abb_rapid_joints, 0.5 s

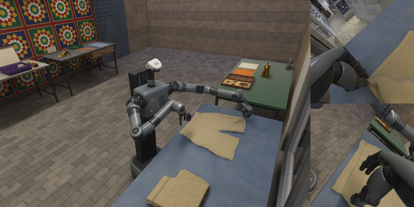R joints 56 44 -45 131 91 -76 -14, 375 53 133, 0 1 -100, -24 97 1, 63, tips 17 7 124, 27 86 125, 6 86 124, -16 86 121. L joints 31 70 -19 66 76 -58 -2, 634 594 47, 1 -6 -100, -100 -10 0, 0, tips 13 -37 124, 24 -48 124, 6 -51 125, -13 -47 121. Torso joints 548. Base. Camera 1268 -963 1071, -67 55 -49, 65 76 -5
T_ROB_R: MoveAbsJ [56.4,43.7,-44.6,130.8,91.4,-76.3,-13.9], vmax, fine, tool0;
T_ROB_R: g_MoveTo 62.5;
T_ROB_R: Set_thumb [17.0,7.1,123.6];
T_ROB_R: Set_index [27.1,85.8,124.6];
T_ROB_R: Set_middle [5.6,86.4,124.5];
T_ROB_R: Set_ring [-16.1,86.2,121.1];
T_ROB_L: MoveAbsJ [31.5,70.0,-18.6,65.8,76.0,-57.7,-2.0], vmax, fine, tool0;
T_ROB_L: g_MoveTo 0.0;
T_ROB_L: Set_thumb [12.7,-37.5,124.1];
T_ROB_L: Set_index [23.6,-48.5,124.3];
T_ROB_L: Set_middle [5.6,-51.1,124.6];
T_ROB_L: Set_ring [-12.6,-47.3,121.1];
Set_torso [547.8];
Set_base [0.0,0.0,0.0];

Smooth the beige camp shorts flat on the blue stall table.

T_ROB_R: MoveAbsJ [56.3,43.7,-44.7,130.8,91.3,-76.2,-13.9], vmax, fine, tool0;
T_ROB_R: g_MoveTo 62.3;
T_ROB_R: Set_thumb [16.7,6.6,123.5];
T_ROB_R: Set_index [27.5,85.8,124.6];
T_ROB_R: Set_middle [5.6,86.1,124.1];
T_ROB_R: Set_ring [-16.5,86.6,120.5];
T_ROB_L: MoveAbsJ [31.2,76.2,-16.8,74.4,77.9,-62.6,4.4], vmax, fine, tool0;
T_ROB_L: Set_thumb [22.1,-77.1,103.6];
T_ROB_L: Set_index [21.6,-27.1,113.4];
T_ROB_L: Set_middle [5.6,-39.8,118.5];
T_ROB_L: Set_ring [-13.0,-47.2,121.1];
Set_torso [548.6];
Set_base [-0.1,0.0,0.0];
